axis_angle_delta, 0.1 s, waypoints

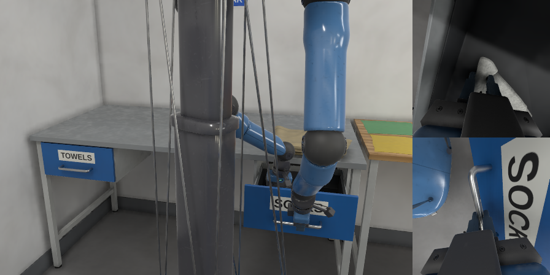R 263 -118 633, 46 21 -86, 78 37 51, 12. L 409 69 620, 5 18 -98, 60 -79 -12, 28. Base. Camera -849 -611 1319, 74 61 -30, 64 -77 0

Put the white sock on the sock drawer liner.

right position: -0.3 -0.2 -0.1; rotation: -0.06 0.89 -0.46 0.6; gripper: 0.0
left position: 0.0 0.0 0.0; rotation: -0.89 0.11 0.45 0.3
base: 0.1 0.0 0.0
